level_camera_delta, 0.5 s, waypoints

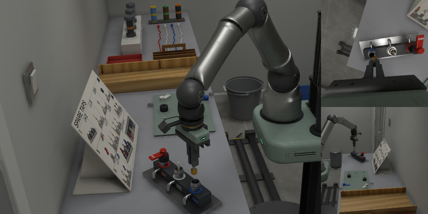R 38 761 1098, 0 100 0, -51 -1 86, 7. Base. Camera 1710, -4 46 89, 100 8 0

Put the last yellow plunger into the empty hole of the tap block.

R502511490500500500493 B500500500
